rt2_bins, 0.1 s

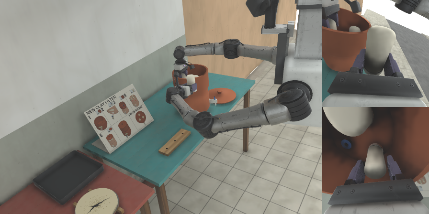R 713 -323 286, 0 0 -100, 23 97 0, 56. L 583 -125 327, -32 -94 -14, -94 30 16, 47. Base. Camera 83 1254 1086, 40 -76 -51, -91 -38 -14

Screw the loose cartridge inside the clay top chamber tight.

0 128 128 127 127 127 84 132 128 128 128 128 128 128 140 128 128 128
